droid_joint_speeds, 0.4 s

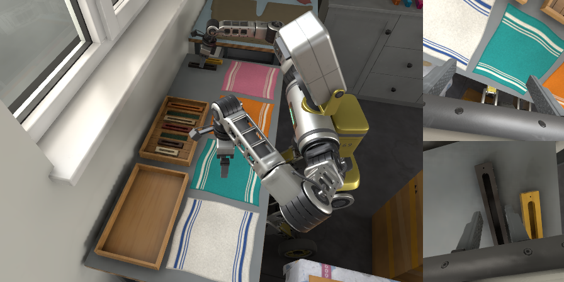R joints 112 83 -111 81 -90 76 11, 445 -555 32, 25 -5 -97, -22 -98 0, 36. L joints 141 45 -109 107 -52 98 -121, 358 187 225, 0 0 -100, 0 -100 0, 110. Torso joints 239. Base. Camera 393 681 931, 0 -62 -78, -100 0 0

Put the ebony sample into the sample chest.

[-0.05, 0.00, -0.02, 0.02, -0.02, -0.07, 0.02, 0.67, 0.00, 0.00, 0.00, 0.00, 0.00, 0.00, 0.00, 0.00, 0.000, 0.000, 0.000, 0.000]
